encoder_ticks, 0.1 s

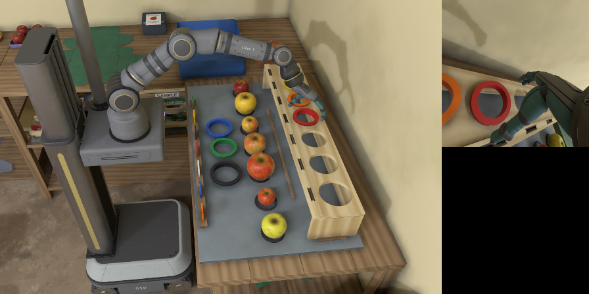R joints -9 46 -20 59 -13 46 45, 671 -71 166, 1 -3 -100, 77 -63 3, 81, tips 13 -22 97, 18 100 98, 3 101 99. Torso joints 512. Base. Camera 281 -1084 1028, 7 71 -70, 100 -10 0
1944,2576,1826,2718,1897,2575,2561,81,13,-22,97,18,100,98,3,101,99,512,0,0,2048

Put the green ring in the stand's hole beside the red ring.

1946,2575,1827,2719,1898,2574,2560,81,13,-21,97,18,100,97,3,101,98,512,-1,-43,2049
